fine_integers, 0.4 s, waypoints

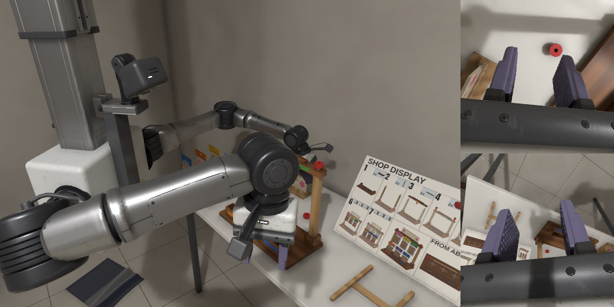R 559 -300 409, 0 0 -100, -100 1 0, 48. L 624 412 156, 41 -12 -91, -26 -97 1, 42. Camera 625 -714 801, -25 86 -44, 97 26 -4
55866,-30049,40871,22062,-22285,-14,4836,62434,41163,15570,29740,-3847,6604,4248

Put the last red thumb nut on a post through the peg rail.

55875,-30033,40902,22069,-22276,-9,4836,60844,36676,4938,27723,-9638,6272,4248
